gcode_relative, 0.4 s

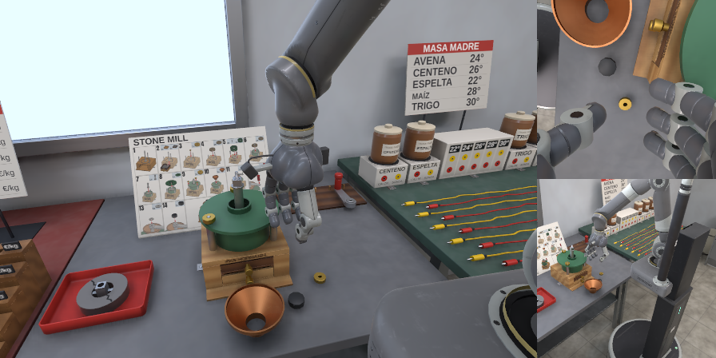R 400 204 191, 3 1 -100, 98 21 3, 39, tips 0 -32 176, 30 30 178, 0 30 178, -30 30 178. Base. Camera -80 323 533, 89 -13 -44, -16 -99 -3

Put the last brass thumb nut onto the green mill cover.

G91 G1 X11.8 Y-46.7 Z-58.0 A0.6 B-0.3 C-0.5 S39.9
